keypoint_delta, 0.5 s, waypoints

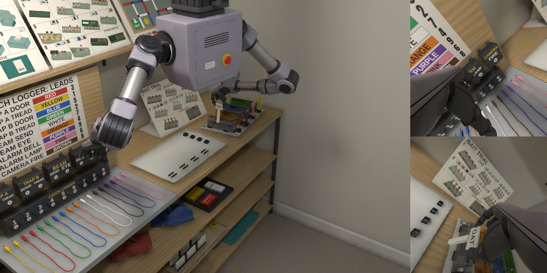R 61 863 1916, 10 99 12, -67 -2 74, 29, tips 14 16 124, 23 74 126, 5 45 63, -12 43 55, -28 40 51. L -468 856 1356, 0 100 0, 69 0 -73, 96, tips 15 12 123, 26 -105 124, 5 -106 125, -16 -106 122, -40 -102 103. Base. Camera 1060, -1 49 87, 100 2 0

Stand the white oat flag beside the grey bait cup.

R555496529485497465544503459t503521496i498479495m500500500r500499501l500500500 L500500500
